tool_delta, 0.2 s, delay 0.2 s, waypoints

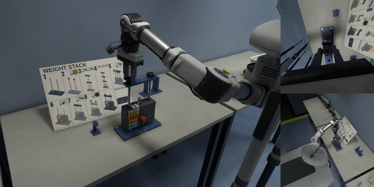R -30 372 783, -1 100 0, -67 -1 75, 33. Base. Camera 652, 2 49 87, 100 -4 0

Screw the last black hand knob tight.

R500499500500501611467 B500500500
